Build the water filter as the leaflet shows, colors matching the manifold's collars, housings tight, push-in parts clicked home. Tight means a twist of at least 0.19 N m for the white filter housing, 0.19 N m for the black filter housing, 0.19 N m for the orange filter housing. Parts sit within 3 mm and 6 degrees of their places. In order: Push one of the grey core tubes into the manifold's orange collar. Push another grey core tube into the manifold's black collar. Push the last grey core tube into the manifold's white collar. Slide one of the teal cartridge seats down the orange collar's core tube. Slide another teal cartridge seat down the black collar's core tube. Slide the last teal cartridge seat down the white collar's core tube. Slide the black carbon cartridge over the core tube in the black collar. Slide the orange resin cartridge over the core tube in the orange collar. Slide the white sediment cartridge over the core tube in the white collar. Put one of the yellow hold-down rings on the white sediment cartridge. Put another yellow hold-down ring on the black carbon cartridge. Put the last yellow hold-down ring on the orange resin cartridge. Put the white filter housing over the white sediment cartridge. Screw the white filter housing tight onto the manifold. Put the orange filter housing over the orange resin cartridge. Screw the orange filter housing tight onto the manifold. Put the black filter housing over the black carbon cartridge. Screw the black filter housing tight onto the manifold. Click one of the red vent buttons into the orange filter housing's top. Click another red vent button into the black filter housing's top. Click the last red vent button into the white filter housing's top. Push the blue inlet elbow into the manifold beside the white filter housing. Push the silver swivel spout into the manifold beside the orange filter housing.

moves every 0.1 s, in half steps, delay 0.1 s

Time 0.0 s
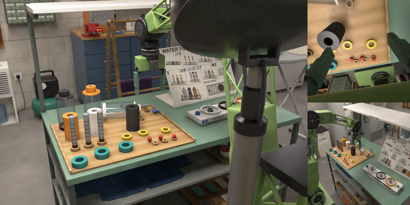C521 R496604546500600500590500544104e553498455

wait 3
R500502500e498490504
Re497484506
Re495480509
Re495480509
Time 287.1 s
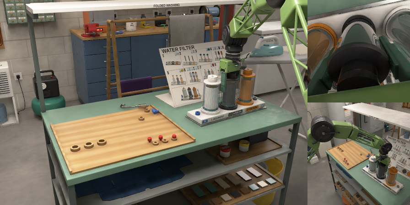C521 R586616582500600500417500445073e596501479

R500500500500512500500
R500500500500516500500
R500500500500516500500
R500500500500500500500
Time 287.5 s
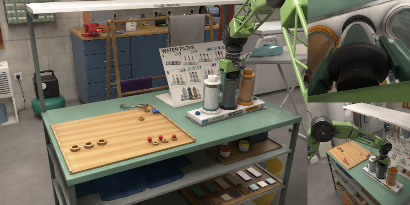C521 R586616582500600500414500449074e596501479

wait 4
R500500500500500500500
R500500500500502500500
hold
R500500500500504500500
hold
R500500500500504500500
hold
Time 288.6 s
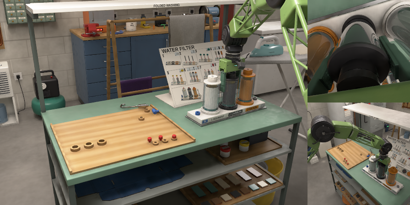C521 R586616582500600500413500451073e596501479

hold
hold
R500500500500502500510
R500500500500502500504
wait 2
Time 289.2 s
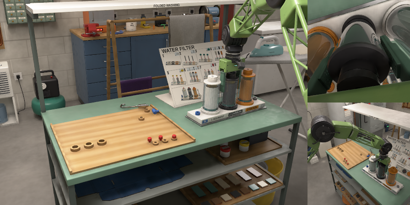C521 R586616582500600500412500452077e596501479

R500500500500502500509
hold
hold
hold
R500488500
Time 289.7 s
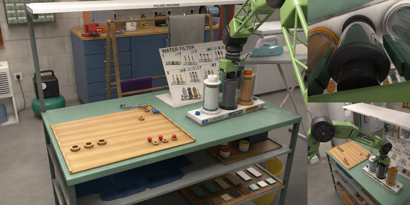C521 R586616582500600500412500452086e596501479

R500464500
R500440500
R500426500
R500422500
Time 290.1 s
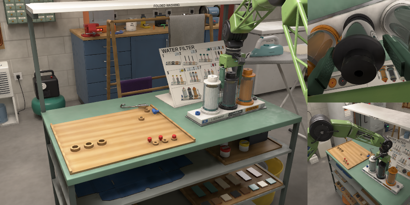C521 R586609582500600500412500452086e596499477

R500420500
R488432481500492500460
R467458451500480500460
R448484425500470500460
